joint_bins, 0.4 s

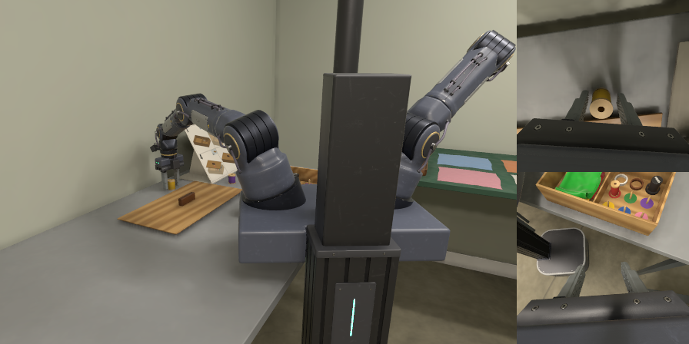R joints 54 35 31 94 -4 62 -115, 427 -321 170, 0 59 -81, 100 0 0, 60. L joints 30 74 -11 28 -6 67 20, 595 529 20, 0 0 -100, 76 -65 0, 47. Torso joints 581. Base. Camera -803 212 510, 95 -3 -30, -3 -100 1

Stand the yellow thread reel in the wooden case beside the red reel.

128 128 128 128 128 128 128 140 129 131 128 127 128 127 128 109 128 128 128 128
